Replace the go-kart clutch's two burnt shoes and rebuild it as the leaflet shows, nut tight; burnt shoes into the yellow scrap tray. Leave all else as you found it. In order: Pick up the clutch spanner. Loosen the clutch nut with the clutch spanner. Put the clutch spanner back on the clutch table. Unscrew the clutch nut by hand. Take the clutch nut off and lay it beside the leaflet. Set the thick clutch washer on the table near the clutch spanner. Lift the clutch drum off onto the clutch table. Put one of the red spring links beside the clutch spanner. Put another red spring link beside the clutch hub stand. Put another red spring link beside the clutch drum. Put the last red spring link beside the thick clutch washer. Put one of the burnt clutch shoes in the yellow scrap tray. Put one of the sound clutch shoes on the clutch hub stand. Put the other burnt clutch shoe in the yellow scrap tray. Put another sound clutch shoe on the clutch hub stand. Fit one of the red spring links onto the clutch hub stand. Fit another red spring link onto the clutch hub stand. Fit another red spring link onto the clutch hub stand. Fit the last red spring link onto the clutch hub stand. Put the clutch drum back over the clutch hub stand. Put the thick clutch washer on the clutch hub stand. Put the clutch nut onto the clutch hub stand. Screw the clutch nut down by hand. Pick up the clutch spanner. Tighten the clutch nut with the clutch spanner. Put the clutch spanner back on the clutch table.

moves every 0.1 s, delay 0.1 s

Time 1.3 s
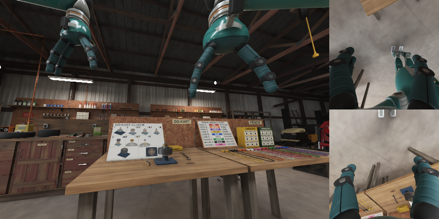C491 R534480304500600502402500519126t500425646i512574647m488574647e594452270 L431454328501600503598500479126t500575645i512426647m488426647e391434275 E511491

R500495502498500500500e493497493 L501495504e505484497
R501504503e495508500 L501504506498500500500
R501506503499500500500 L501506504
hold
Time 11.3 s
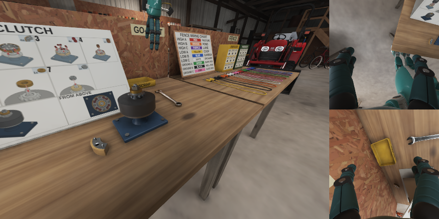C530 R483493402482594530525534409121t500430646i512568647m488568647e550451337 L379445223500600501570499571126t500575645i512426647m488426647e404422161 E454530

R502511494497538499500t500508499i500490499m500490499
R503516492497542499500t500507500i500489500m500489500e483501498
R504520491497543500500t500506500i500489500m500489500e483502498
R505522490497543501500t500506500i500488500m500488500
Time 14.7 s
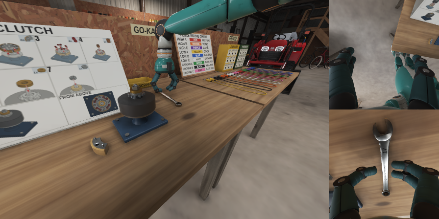C530 R500545375500600500587500550028t500477630i512522631m488522631e563469338 L379445223500600501570499571126t500575645i512426647m488426647e404422161 E454530

R504510499
R504512499499501500500
R502511500
R500510500
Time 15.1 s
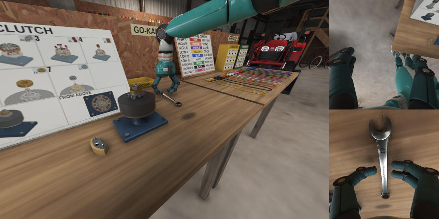C530 R502550374500600499587500549028t500477630i512522631m488522631e564471338 L379445223500600501570499571126t500575645i512426647m488426647e404422161 E454530

R500509500
R500506500
hold
hold
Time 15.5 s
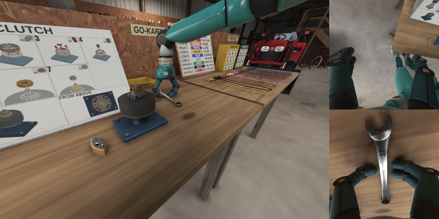C530 R501552374500600500587500549028t500477629i512522630m488522631e563472338 L379445223500600501570499571126t500575645i512426647m488426647e404422161 E454530

hold
R500502500
R500503500
hold
Rt500499500
hold
Ri500500501
R500503500t500503501i500496501m500496501
Rt500504501
R500503500500500500500i500495500m500495500
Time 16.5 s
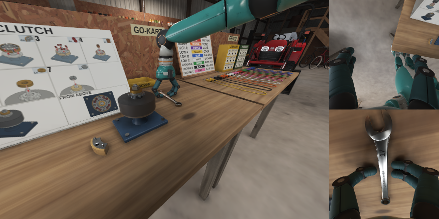C530 R501553375500600500587500548025t500478629i512520630m488520630e563472338 L379445223500600501570499571126t500575645i512426647m488426647e404422161 E454530

Rt500503500i500495500m500495500
Rt500503500i500495500m500495500
Ri500496500m500496500
Rt500503501i500496501m500496501
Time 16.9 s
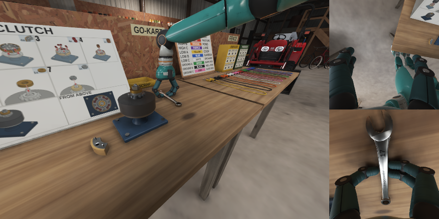C530 R501553375500600500587500548016t500482629i512515630m488515630e563472338 L379445223500600501570499571126t500575645i512426647m488426647e404422161 E454530

Rt500501500i500499500m500499500
Rt500505497i500496498m500496498
Rt500510494i500492495m500492495
Rt500511493i500491495m500491495
Rt500512494i500490496m500490496
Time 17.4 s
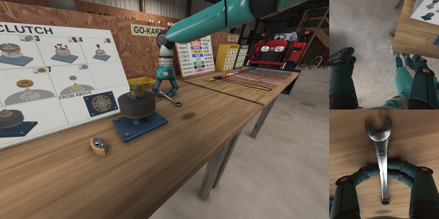C530 R501553375500600500587500548012t500484628i512513629m488513629e563472338 L379445223500600501570499571126t500575645i512426647m488426647e404422161 E454530

Rt500511495
Rt500508497i500492497m500492497
Rt500506499i500494498m500494498
Rt500503500i500496499m500496499
R500502500t500501501i500498500m500498500
R500501500
Ri500497499m500498499
R500500500
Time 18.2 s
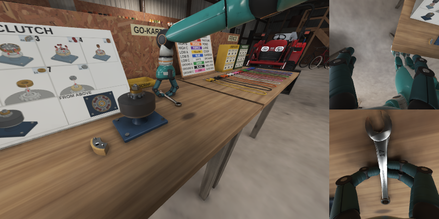C530 R501552375500600500587500548012t500484628i512513631m488513631e563472338 L379445223500600501570499571126t500575645i512426647m488426647e404422161 E454530

R500499500
R500498500
R500496500t500503499i500497499m500497499
R500494500
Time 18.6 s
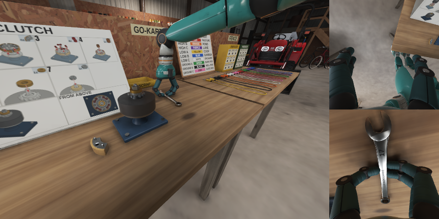C530 R501551374500600500587500549012t500483630i512512630m488512630e563472338 L379445223500600501570499571126t500575645i512426647m488426647e404422161 E454530

R500492500t500504498i500497499m500497499
R500491500i500496498m500496498
R500494500t500505498
Rt500506497m500495498
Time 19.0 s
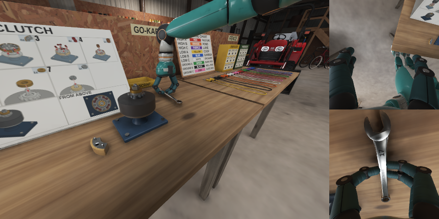C530 R501548374500600500587500548012t500483630i512512631m488512631e564470338 L379445223500600501570499571126t500575645i512426647m488426647e404422161 E454530

hold
Rt500507496i500495497
R499498499
R499489495500497500500t500508496i500494497m500494497
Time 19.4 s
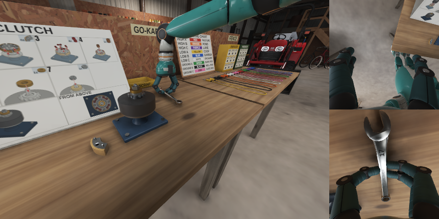C530 R501548374500600500587500549011t500484630i512512631m488512631e564470338 L379445223500600501570499571126t500575645i512426647m488426647e404422161 E454530

R499479488500494500500t500508495m500493496
R498471477500489500500i500493497
R498467467499484499500t500509495i500493496m500492496
R498469460499481499500i500492496e512480497
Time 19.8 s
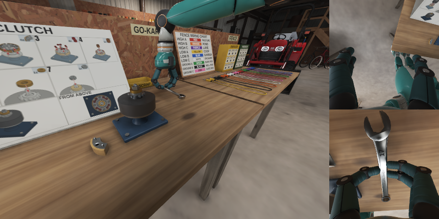C530 R501536365500600500578500562011t500484630i512512631m488512631e569464337 L379445223500600501570499571126t500575645i512426647m488426647e404422161 E454530

R498474456499479499500t500510494m500492495
R499477453499479499500i500491495m500491495
R499480451499478499500t500511493
R499481451500478499500
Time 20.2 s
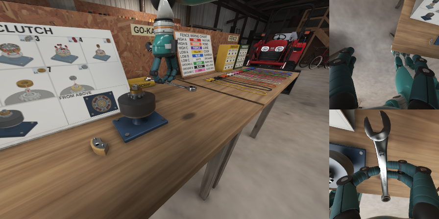C530 R500526345501600500555499584011t500484630i512512631m488512631e573458336 L379445223500600501570499571126t500575645i512426647m488426647e404422161 E454530

R499480451500478499500
R500478455499478499500
R500477460499479499500
R500481469499484499500
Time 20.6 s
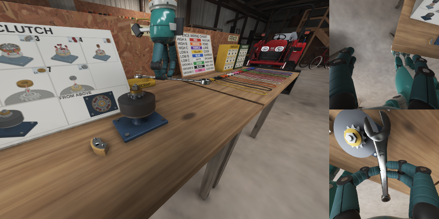C530 R500517325502600502524498597011t500484630i512512631m488512631e573454336 L379445223500600501570499571126t500575645i512426647m488426647e404422161 E454530

R500487480499490499500
R499493491
hold
R500500500
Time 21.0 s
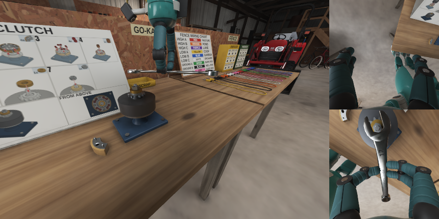C530 R500513319503600502515498599011t500484630i512512631m488512631e571453336 L379445223500600501570499571126t500575645i512426647m488426647e404422161 E454530

hold
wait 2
R503504500502499499500t500512492i500490494m500490494
R507509500505499499500t500513492m500489494
R509512499506499499500
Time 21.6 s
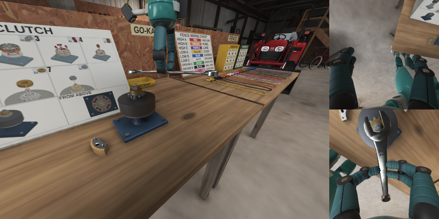C530 R501514319504600504514496599011t500484630i512512631m488512631e572453336 L379445223500600501570499571126t500575645i512426647m488426647e404422161 E454530

R510512500506499499500
R509512500505500499500e503499499
R507512500504500499500
R503511500
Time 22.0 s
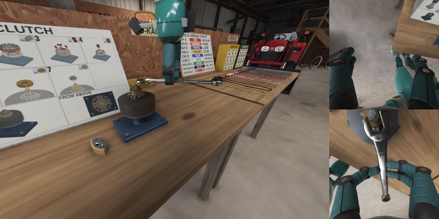C530 R505520320505599512514487598011t500484630i512512631m488512631e573454335 L379445223500600501570499571126t500575645i512426647m488426647e404422161 E454530

R501510499
R500505500
hold
hold
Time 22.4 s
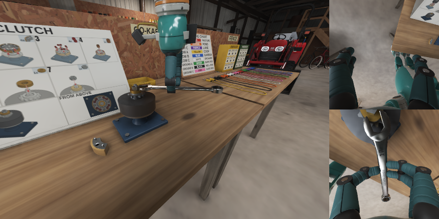C530 R506523320505599513514486598011t500484630i512512631m488512631e573455336 L379445223500600501570499571126t500575645i512426647m488426647e404422161 E454530

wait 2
R499499500
R497499499499501501500
R495499499498501501500
R494499499
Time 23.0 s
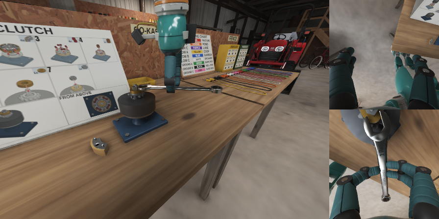C530 R505523319504599512515487598011t500484630i512512631m488512631e573455336 L379445223500600501570499571126t500575645i512426647m488426647e404422161 E454530

R494499499
R494500499
R494500499
R495500499
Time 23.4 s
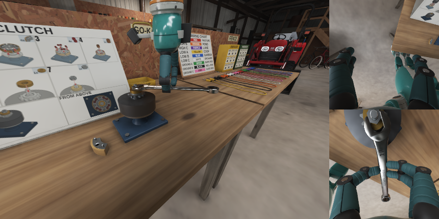C530 R502523319504599511515488598011t500484630i512512631m488512631e570456336 L379445223500600501570499571126t500575645i512426647m488426647e404422161 E454530

R495499499
R496499500
hold
hold
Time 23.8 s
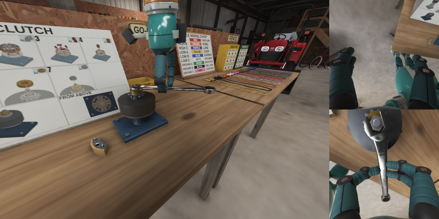C530 R500523319505599511515488598011t500484630i512512631m488512631e568456337 L379445223500600501570499571126t500575645i512426647m488426647e404422161 E454530

R500500505500492500500
R499500510500484500500
R499499512500482500500
R498499512500482500500
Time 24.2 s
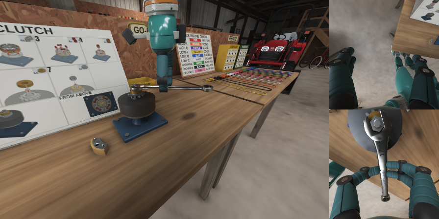C530 R500523322503599512500488599011t500484630i512512631m488512631e570456336 L379445223500600501570499571126t500575645i512426647m488426647e404422161 E454530

R497500511500482500500
R496500511500482500500
R495499511500482500500
R494499511500482500500
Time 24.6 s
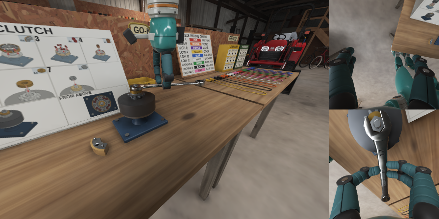C530 R499523327499599512473488596011t500484630i512512631m488512631e572456336 L379445223500600501570499571126t500575645i512426647m488426647e404422161 E454530

R493500510500482500500
R493500509500482500500
R492499509500482500500
R491499508500482500500
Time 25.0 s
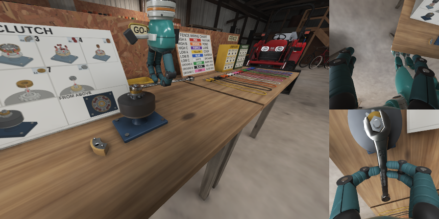C530 R497523332496599511448488585011t500484630i512512631m488512631e572457336 L379445223500600501570500571126t500575645i512426647m488426647e404422161 E454530

R491500507500482500500
R491500506500483500500e495499501
R493500503500489500500
hold
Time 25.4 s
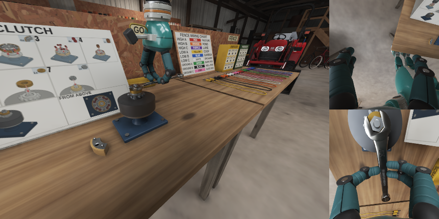C530 R493523335493599510429488569011t500484630i512512631m488512631e571457336 L379445223500600501570500571126t500575645i512426647m488426647e404422161 E454530

R499499498
hold
hold
R501500500500502500500t500511493i500491495m500490494
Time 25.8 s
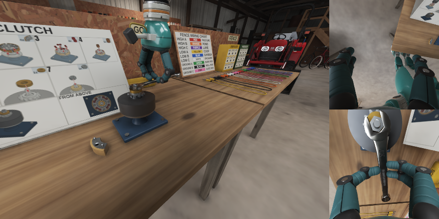C530 R493523335493599510427488568011t500484630i512512631m488512631e571457336 L379445223500600501570500571126t500575645i512426647m488426647e404422161 E454530

R504500502500504500500t500510494i500492496m500491495
R506499506t500509494i500493496m500492495
R506498510t500509495
R506496510500501499500t500508495i500494497
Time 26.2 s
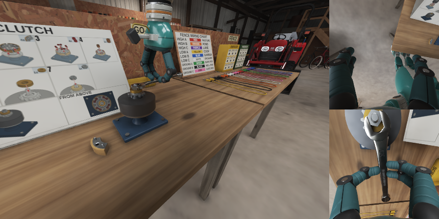C530 R495523338493599510430488570011t500484630i512512631m488512631e573456336 L379445223500600501570499571126t500575645i512426647m488426647e404422161 E454530

R505493509500503499500m500493495
R503495507499509500500
R503500506499517500500
R504508510499525499500m500493496
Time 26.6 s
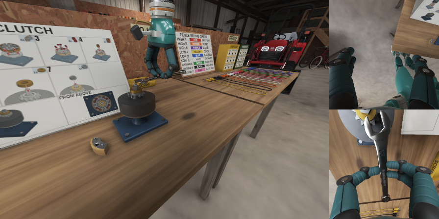C530 R497521341495599510440489579011t500484630i512512631m488512631e574456336 L379445223500600501570499571126t500575645i512426647m488426647e404422161 E454530

R504514515498530499500
R505517519498531500500
R505517521499531500500
R505516523499531500500e494506502
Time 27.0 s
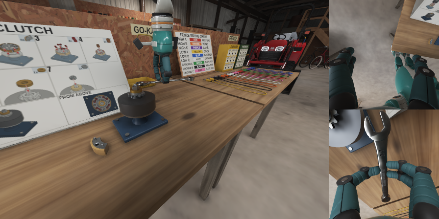C530 R499528349500600508482492598011t500484630i512512631m488512631e573459336 L379445223500600501570499571126t500575645i512426647m488426647e404422161 E454530

R505516524498530500500e494505502
R504515526498531501500e494506502
R504515526499531501500t500507496
R503514526499531501500
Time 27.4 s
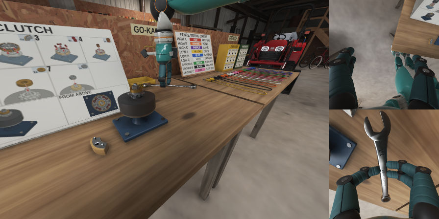C530 R501535360503600504529495596011t500484630i512512631m488512631e570462337 L379445223500600501570499571126t500575645i512426647m488426647e404422161 E454530

R502514525499531501500
R501515522499530502500
R501515520499530502500
R500515517500529502500
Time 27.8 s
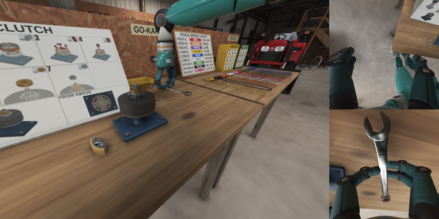C530 R501542370502600500570499572011t500484630i512512631m488512631e566467338 L379445223500600501570499571126t500575645i512426647m488426647e404422161 E454530

R499515513500526501500
R499514507500518501500
R500512502500510501500
R500511500
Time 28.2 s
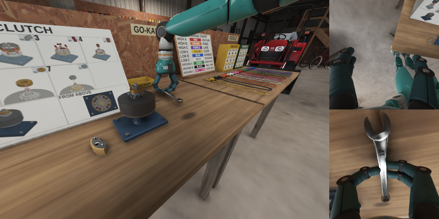C530 R501548374500600499587501549011t500484630i512512631m488512631e564470338 L379445223500600501570499571126t500575645i512426647m488426647e404422161 E454530

R500511500
R501508500
hold
hold
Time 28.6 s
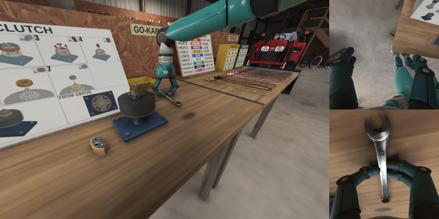C530 R501551374500600500587501548011t500484630i512512631m488512631e564472338 L379445223500600501570499571126t500575645i512426647m488426647e404422161 E454530

Rt500506497i500496498m500495498
Rt500502499i500499499m500498499
Rt500499500i500501500m500501500
R500499500t500498499i500503500m500503500
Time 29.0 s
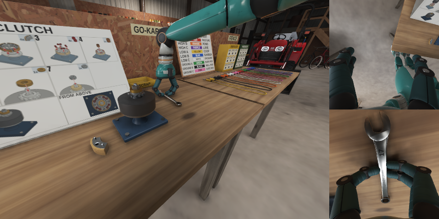C530 R501551374500600499587500548012t500483630i512512631m488512630e564472338 L379445223500600501570499571126t500575645i512426647m488426647e404422161 E454530

R499493499t500497499i500504500m500504500e500493500
R498486497t500495500i500506500m500506500
R495479490t500497500i500506500m500506500
R492476480500499500500
